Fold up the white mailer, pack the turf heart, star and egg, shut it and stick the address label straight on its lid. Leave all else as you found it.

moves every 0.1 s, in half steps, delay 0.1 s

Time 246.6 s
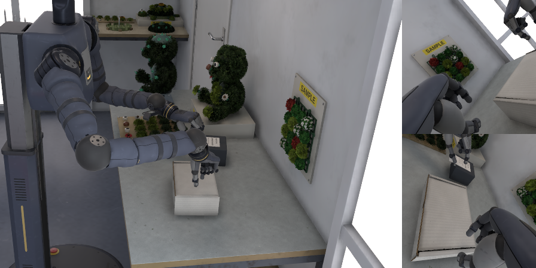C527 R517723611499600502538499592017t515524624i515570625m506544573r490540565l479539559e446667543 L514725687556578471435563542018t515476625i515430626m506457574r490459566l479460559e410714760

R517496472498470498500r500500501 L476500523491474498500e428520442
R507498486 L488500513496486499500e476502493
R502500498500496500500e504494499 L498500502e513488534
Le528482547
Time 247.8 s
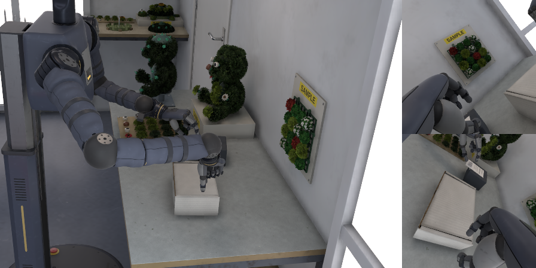C527 R521723604499600500514500599017t515524624i515570625m506544574r490540566l479539560e450666546 L509725694563575478428567520018t515476625i515430626m506457574r490459566l479460559e406710768

Rt500498501i500501501m500500501r500500501 L470496531487466499500
Rr500500501 L472498531487466499500
L472498533487466499500
Rt500499500 L472498533487468499500
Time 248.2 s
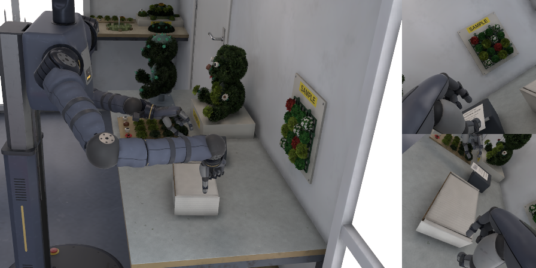C527 R522722602500600500508500600018t515523625i515571626m506543574r490540566l479539559e452666547 L502724701568572487427568495018t515476625i515430626m506457574r490459566l479460559e389715756

L472498531487468499500e445506444
L472498531488466501500e457502454
L475496528490468500500e465498458
L485498517494482499500e478498472
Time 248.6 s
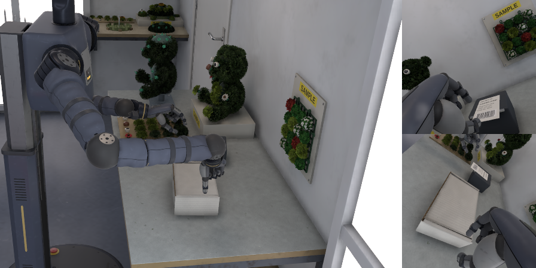C527 R522722602500600500508500600019t515523625i515571626m506543575r490540566l479539559e452667547 L496723708570571497431567471018t515476625i515430626m506457574r490459566l479460559e377716744

L495500507498494498500e492500490
hold
hold
L512524499500500492500t500498500i500502500
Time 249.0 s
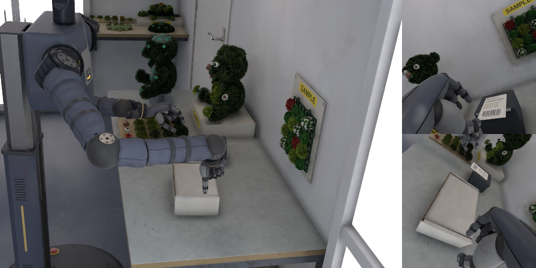C527 R522723603500600500508500600019t515523625i515571626m506543575r490540566l479539559e452667547 L495723710571571500434567466018t515476625i515430626m506457574r490459566l479460559e374716741

L522548499501500484500t500499500i500501500
L528558498500500482500t500494499i500506499r500500499e516508488
L530558498500500482500t500499500i500501500r500501500e531510502
L535544501499500486500t500495499i500505499r500500499e538512504
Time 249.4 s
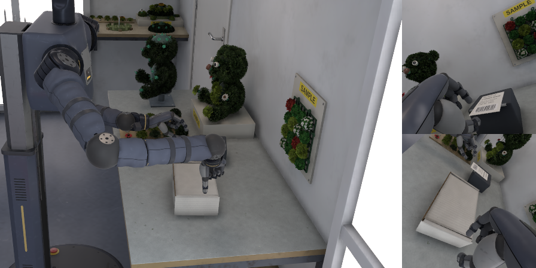C527 R522722602500600500508500600019t515523625i515571626m506543575r490540566l479539559e452666547 L500733710578562500442574466013t515473624i515433625m506457574r490459566l479460559e376717738

L537526502498500492500t500501500i500499500m500500501r500500501
L537512500499500496500
L533504499
L518502500
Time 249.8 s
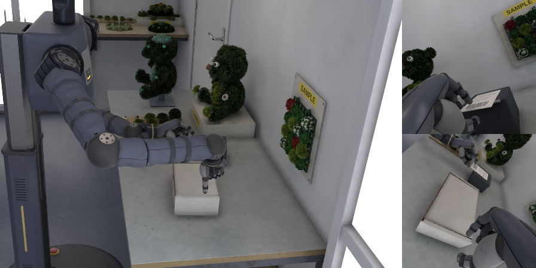C527 R522723603500600500508500600019t515523625i515571626m506543575r490540566l479539559e452667547 L509738710582557500446577466013t515473624i516433625m506457575r490460567l479460559e384720738

hold
L500498500r500500499
Lt500497500i499503500
Lt500496500
